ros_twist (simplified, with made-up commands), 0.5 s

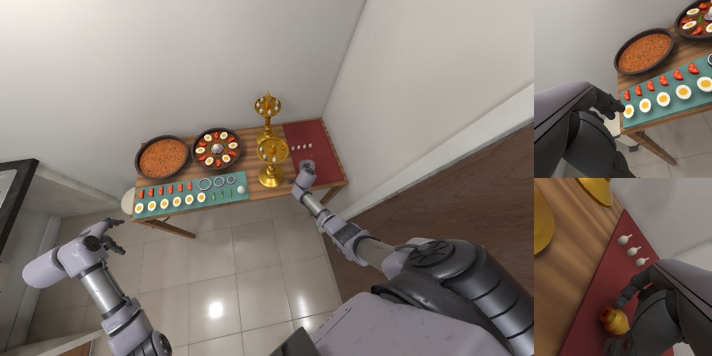R 461 -472 848, -11 -31 -95, 84 -54 7, 25, tips 15 19 124, 23 74 126, 5 44 74, -11 40 66, -27 38 60. L 583 361 1063, -7 -3 -100, -99 11 7, 96, tips 15 12 123, 26 -105 124, 5 -106 125, -16 -106 122, -40 -102 103. Base. Camera 210 -34 1744, 35 -24 -90, -57 -82 0

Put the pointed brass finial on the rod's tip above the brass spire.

right_twist: {linear: {x: -0.002, y: -0.005, z: -0.006}, angular: {x: 1.09, y: -0.49, z: 0.03}}
right_gripper: {position: 0.025}
right_thumb: {thumb_x: 0.000, thumb_y: 0.000, thumb_z: 0.000}
right_index: {index_x: 0.000, index_y: 0.000, index_z: 0.000}
right_middle: {middle_x: 0.000, middle_y: 0.000, middle_z: 0.000}
right_ring: {ring_x: 0.000, ring_y: 0.000, ring_z: 0.000}
right_little: {little_x: 0.000, little_y: 0.000, little_z: 0.000}
left_twist: {linear: {x: 0.000, y: 0.000, z: 0.000}, angular: {x: 0.00, y: 0.00, z: 0.00}}
left_gripper: {position: 0.096}
left_thumb: {thumb_x: 0.000, thumb_y: 0.000, thumb_z: 0.000}
left_index: {index_x: 0.000, index_y: 0.000, index_z: 0.000}
left_middle: {middle_x: 0.000, middle_y: 0.000, middle_z: 0.000}
left_ring: {ring_x: 0.000, ring_y: 0.000, ring_z: 0.000}
left_little: {little_x: 0.000, little_y: 0.000, little_z: 0.000}
cmd_vel: {linear: {x: 0.000, y: 0.000}, angular: {z: 0.000}}
